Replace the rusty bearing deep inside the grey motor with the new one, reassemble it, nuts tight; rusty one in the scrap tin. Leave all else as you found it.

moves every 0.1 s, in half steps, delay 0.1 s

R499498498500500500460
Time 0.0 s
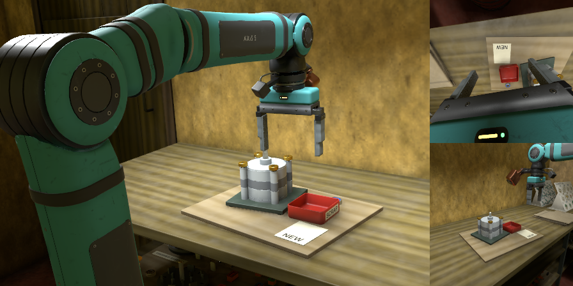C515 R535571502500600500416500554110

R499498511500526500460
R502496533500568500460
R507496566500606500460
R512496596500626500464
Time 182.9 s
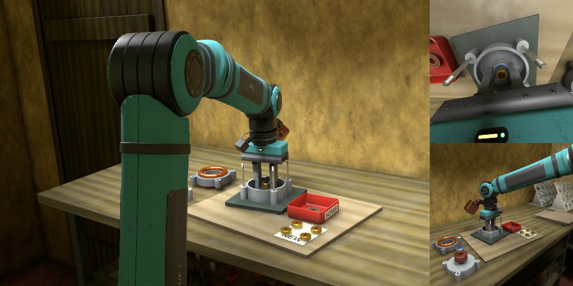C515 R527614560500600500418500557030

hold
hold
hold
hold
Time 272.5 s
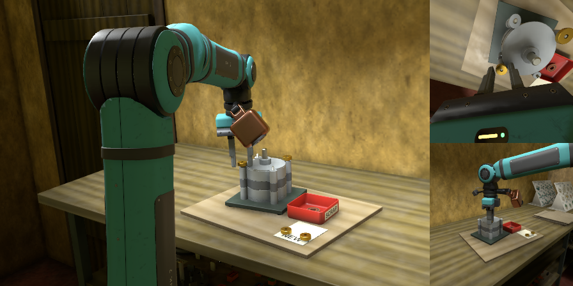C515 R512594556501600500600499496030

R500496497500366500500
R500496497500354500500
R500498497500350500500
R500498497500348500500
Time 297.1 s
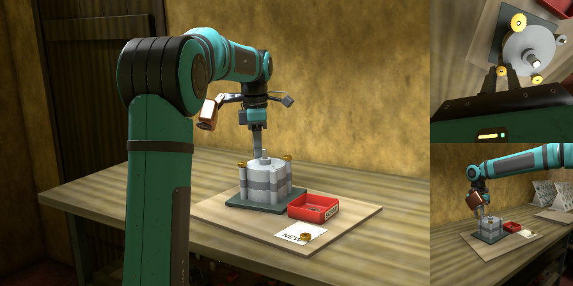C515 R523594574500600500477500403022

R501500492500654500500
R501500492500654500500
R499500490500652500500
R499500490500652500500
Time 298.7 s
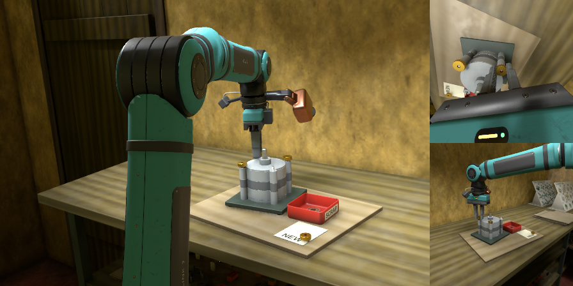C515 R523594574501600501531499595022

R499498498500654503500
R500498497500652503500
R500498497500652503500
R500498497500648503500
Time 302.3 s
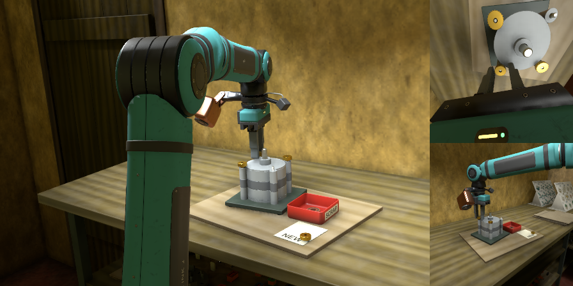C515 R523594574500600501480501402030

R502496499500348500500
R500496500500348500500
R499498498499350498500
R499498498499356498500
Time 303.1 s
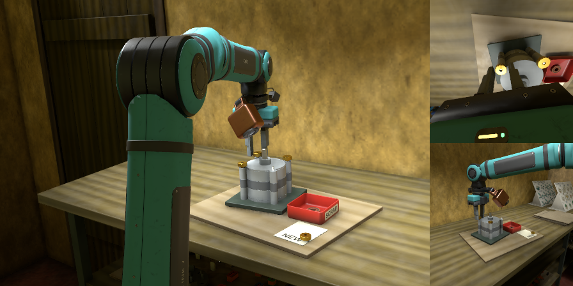C515 R523594574500600500589500455030

hold
hold
R500498497500516500470
R500498497500536500500
R500498497500574500500
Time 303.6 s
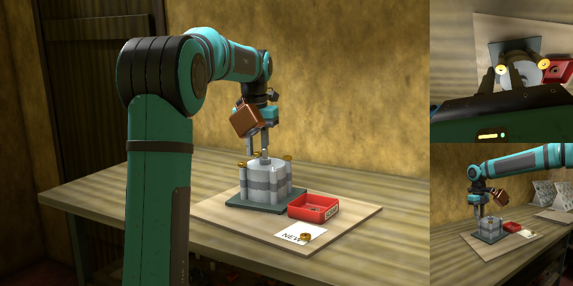C515 R523594574500600500589500454022

R500498497500608500500
R500498497500634500500
R502498496500646500500
R502498496500652500500
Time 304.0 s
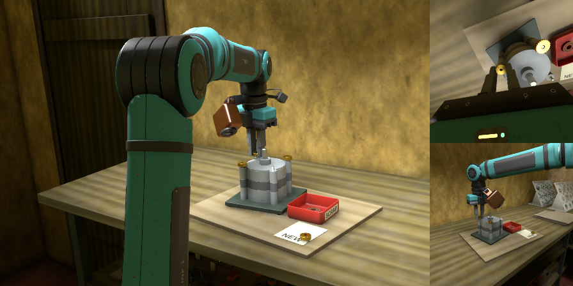C515 R523594574500600500547500412020

R502498496500652500500
R503498495500652500500
R503498495500652500500
R502498493500652500500
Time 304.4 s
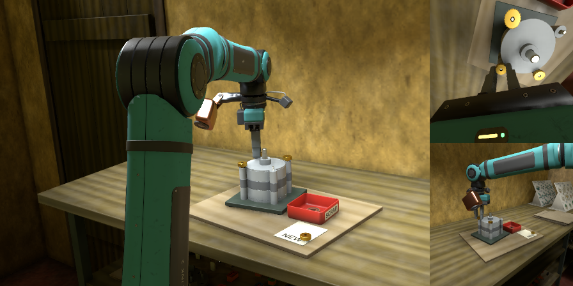C515 R523594574500600500477500403020

R502498493500652500500
R502498493501652502500
R501498492501654502500
R501498492500654500500
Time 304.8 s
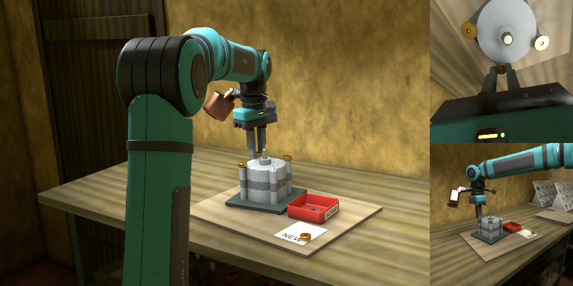C515 R523594575500600500408500461020

R501498492498654501500
R499498490498652501500
R499498490498652501500
R499498490498652501500
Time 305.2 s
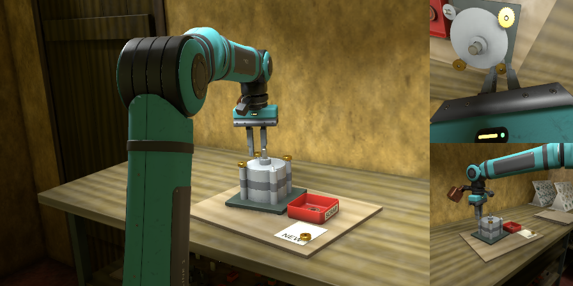C515 R524594575500600501410500543020

R498498491498652501500
R498498491498652501500
R496498493498652501500
R496498493500652503500
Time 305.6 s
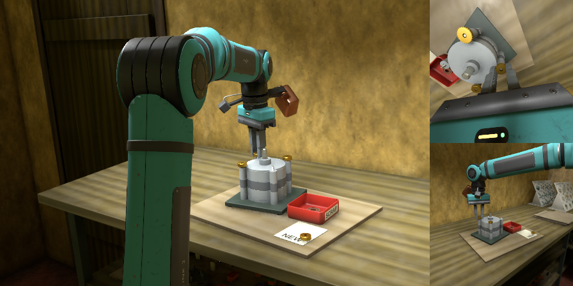C515 R524594574501600501462500592020

R498498494500652503500
R496498495500652503500
R496498495500652503500
R496498495500652503500
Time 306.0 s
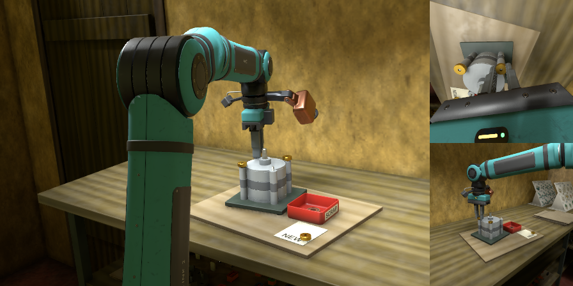C515 R524594574501600500543499590020

R497498497500652503500
R497498497500652503500
R499498498501644502500
R499498498501606502500
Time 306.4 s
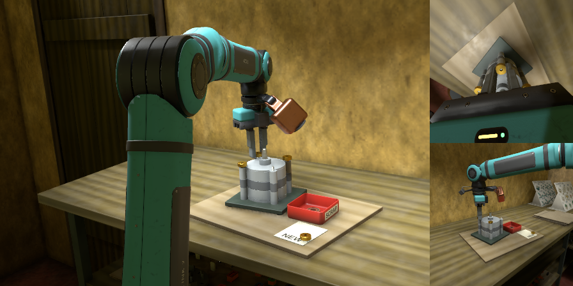C515 R523594573501600500598499518020

hold
hold
hold
hold
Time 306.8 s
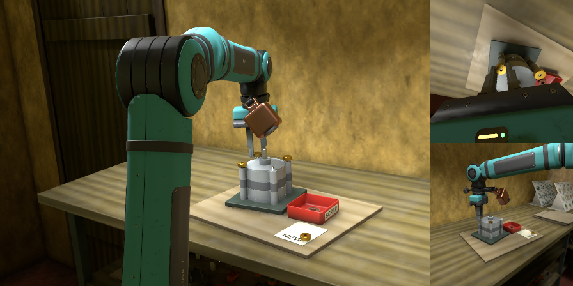C515 R523594573500600500599500483020

hold
R500498500501486502510
R500498500501464502509
R500498497500426500500
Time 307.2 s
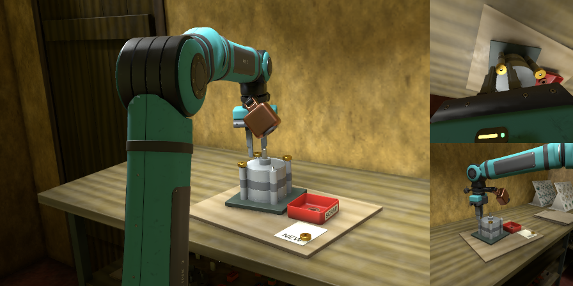C515 R523594574500600500599500484030

R500496497500390500500
R500496497500366500500
R500496497500354500500
R500498497500350500500
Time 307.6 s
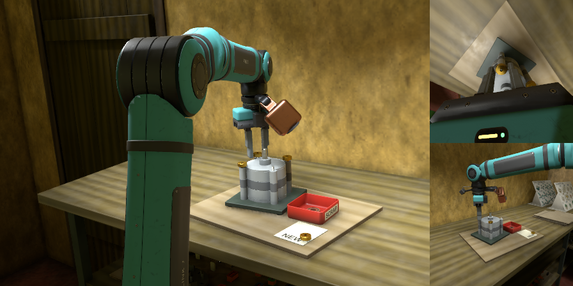C515 R523594574500600500591500542029

R500498497502350499500
R499498498502350499500
R499496498502348499500
R500496497500348500500
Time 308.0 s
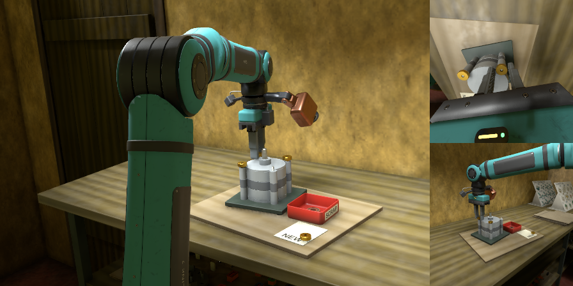C515 R523594574500600500540500592029

R500496497500348500500
R500498497500348500500
R500498497501348502500
R500498497501350502500
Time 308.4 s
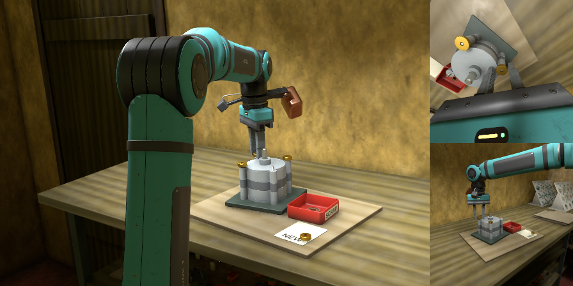C515 R523594574500600500458501591029

R500496497501350502500
R500496497501350502500
R500496497500348500500
R500498497500348500500
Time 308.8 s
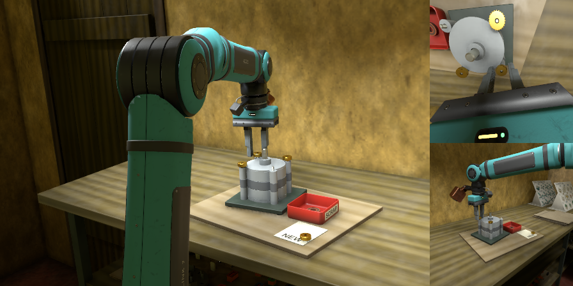C515 R523594574500600500402500520029

R500498497500348500500
R500498497501348502500
R502498499501348502500
R502498499500348500500
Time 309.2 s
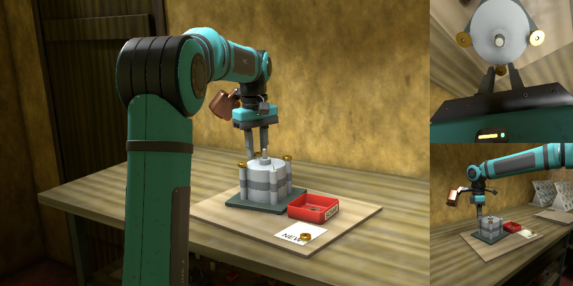C515 R523594574500600500420500440029

R502498499500350500500
R500496497500350500500
R500496497500350500500
R500496497500348500500
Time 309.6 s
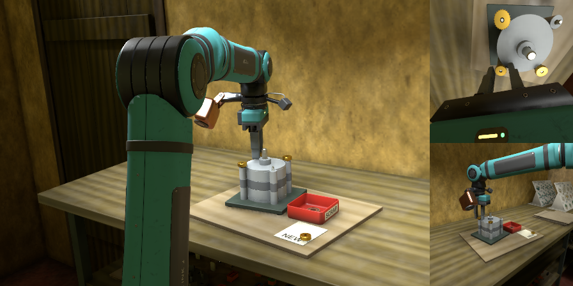C515 R523594574500600501491501400029

R499498498499348498500
R499498498499348498500
R499498498499356498500
R500498497500396500500
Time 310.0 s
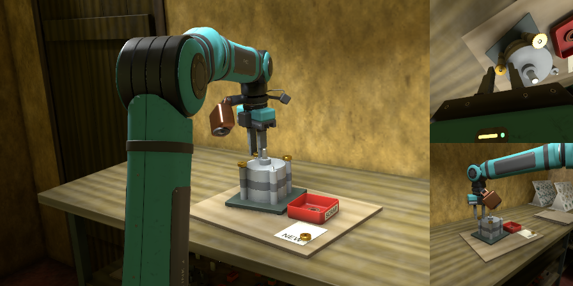C515 R523594574500600501568500426029

R500498497500440500500
hold
hold
hold
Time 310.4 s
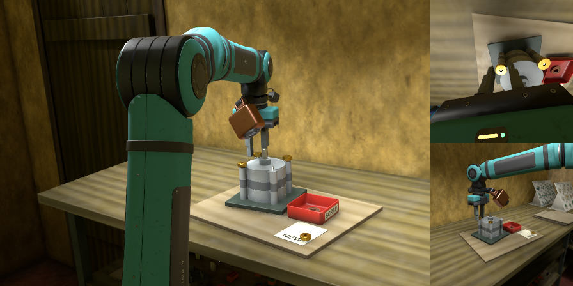C515 R523594574500600500589501455029

hold
R500496497500516500471
R500496497500536500500
R500496497500574500500
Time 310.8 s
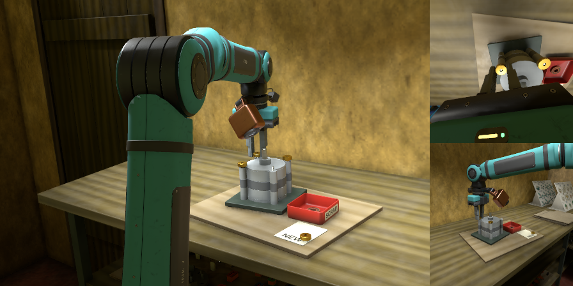C515 R523594574500600500586500449022

R500496497500610500500
R500496497500634500500
R500496497500646500500
R502496496500650500500
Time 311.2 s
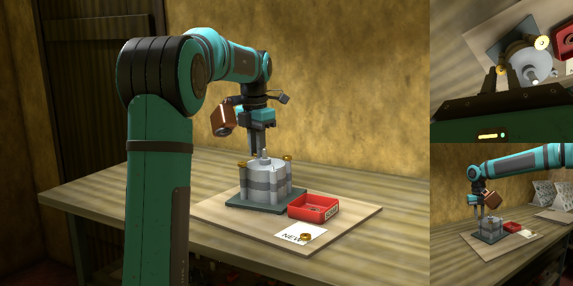C515 R523594574500600500537500407022

R502496496500650500500
R502496496500652500500
R502496496500652500500
R502496496500652500500
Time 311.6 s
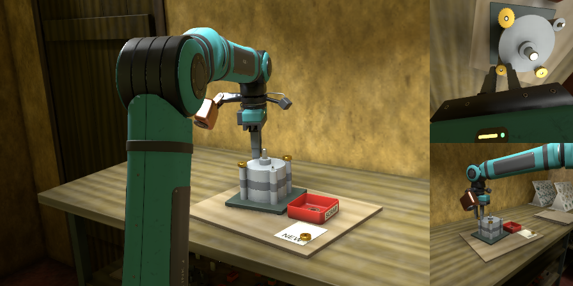C515 R523594574500600500456500410022

R502496493500652500500
R502496493500652500500
R502496493500652500500
R502496493500650500500
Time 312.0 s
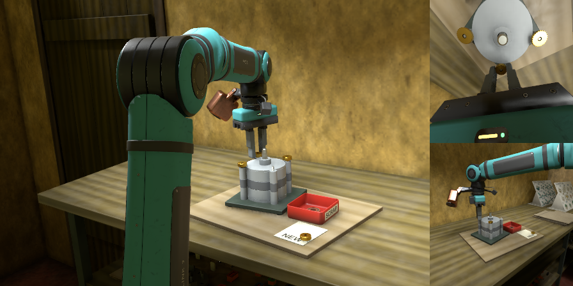C515 R523594574500600500404500472022

R501496492500650500500
R499496493500652500500
R499496493500652500500
R499496493500652500500
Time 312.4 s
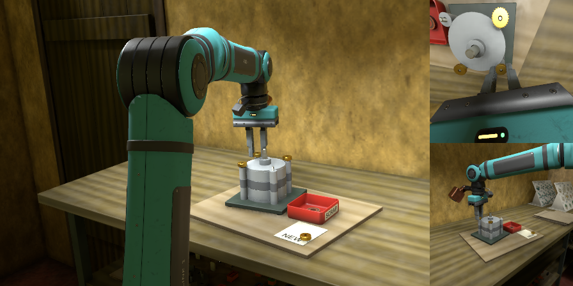C515 R523594574500600500415500553022

R499496493500652500500
R499496493501652502500
R498496494501652502500
R498496494500650503500
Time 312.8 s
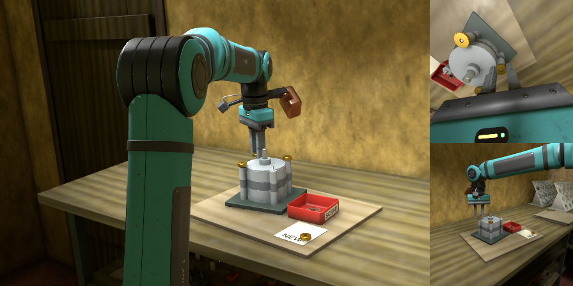C515 R524594574501600501482499598022

R498496494498650501500
R498496494498650501500
R497496497498652501500
R497496497498652501500
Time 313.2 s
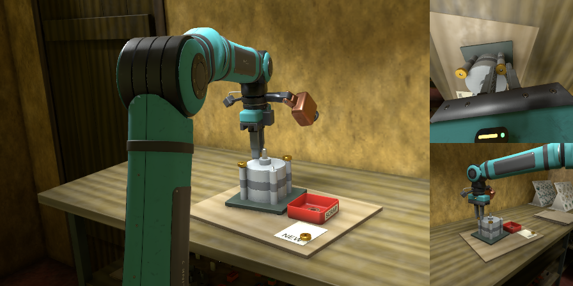C515 R524594574501600500561499579022

R497496497501652502500
R497496497501652502500
R499496498501644502500
R499496498500604503500
